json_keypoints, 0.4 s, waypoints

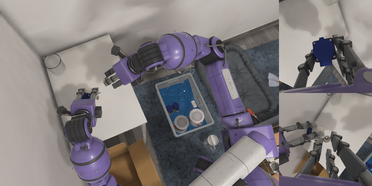R 719 -204 230, 58 23 -78, -29 -84 -46, 16. L 788 -128 158, 33 -60 -73, 28 -68 68, 51. Camera 455 74 1062, 16 -31 -94, -92 -38 -3
{"right": {"points": [649.7, -231.6, 324.4, 724.4, -189.1, 238.7, 713.7, -219.7, 221.9]}, "left": {"points": [748.8, -55.6, 245.9, 797.9, -151.6, 182.5, 777.8, -103.6, 134.0]}}

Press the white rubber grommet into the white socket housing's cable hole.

{"right": {"points": [614.3, -191.2, 322.8, 704.9, -151.1, 253.6, 696.9, -172.5, 236.6]}, "left": {"points": [743.7, -49.5, 257.6, 801.1, -139.1, 195.4, 772.5, -111.7, 155.2]}}
